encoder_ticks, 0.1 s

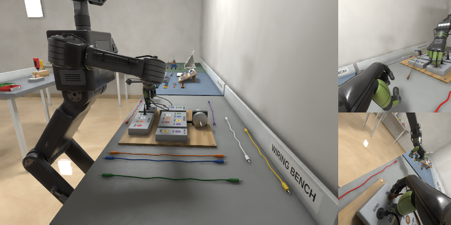R joints 78 -1 -103 103 65 -40 6, 262 204 54, 10 9 -99, -25 97 6, 23, tips 15 27 124, 24 65 125, 7 66 125, -10 40 65, -21 39 60. L joints 111 127 -127 90 152 -66 -72, 235 491 92, 23 -60 -77, -88 22 -43, 11, tips 18 -29 106, 18 -66 107, 6 -44 74, -10 -40 66, -22 -39 59. Torso joints 422. Base. Camera 459 -950 407, -6 94 -33, 100 7 0
2939,2037,871,3223,2784,1593,2115,23,15,27,124,24,65,125,7,66,125,-10,40,65,-21,39,60,3309,3493,607,3075,3773,1295,1226,11,18,-29,106,18,-66,107,6,-44,74,-10,-40,66,-22,-39,59,422,0,0,2048

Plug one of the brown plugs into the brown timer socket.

2941,2035,874,3225,2785,1590,2118,23,14,27,124,24,66,126,7,66,125,-10,40,65,-21,39,59,3310,3493,607,3075,3773,1295,1226,11,18,-29,106,18,-66,107,6,-44,74,-10,-40,66,-21,-40,59,422,0,0,2048
